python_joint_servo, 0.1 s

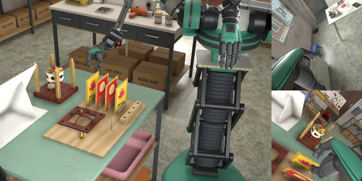R joints 42 130 -79 117 63 -62 118, 140 -669 225, 0 -2 -100, -32 -95 1, 23, tips 15 28 124, 24 65 126, 6 66 125, -10 40 66, -22 39 59. L joints 117 7 -88 81 -101 89 -106, 488 -91 483, 0 0 -100, -100 0 0, 96, tips 15 12 123, 21 -106 124, 4 -106 125, -13 -107 122, -28 -104 102. Torso joints 362. Base. Camera 1775 -303 1056, -86 -8 -50, -11 99 3
right.servo_j([0.739, 2.269, -1.382, 2.042, 1.103, -1.081, 2.061])
right.gripper.move(0.023)
right.move_thumb(0.015, 0.028, 0.124)
right.move_index(0.024, 0.065, 0.126)
right.move_middle(0.006, 0.066, 0.125)
right.move_ring(-0.010, 0.040, 0.066)
right.move_little(-0.022, 0.039, 0.059)
left.servo_j([2.044, 0.130, -1.527, 1.417, -1.765, 1.558, -1.858])
left.gripper.move(0.096)
left.move_thumb(0.015, 0.012, 0.123)
left.move_index(0.021, -0.106, 0.124)
left.move_middle(0.004, -0.106, 0.125)
left.move_ring(-0.013, -0.107, 0.122)
left.move_little(-0.028, -0.104, 0.102)
torso.move(0.362)
base.move(0.000, 0.000, 0.000)

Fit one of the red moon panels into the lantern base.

right.servo_j([0.730, 2.258, -1.413, 2.132, 1.049, -1.098, 2.174])
right.gripper.move(0.022)
right.move_index(0.023, 0.065, 0.125)
right.move_little(-0.022, 0.039, 0.060)
left.servo_j([2.043, 0.128, -1.528, 1.414, -1.765, 1.558, -1.858])
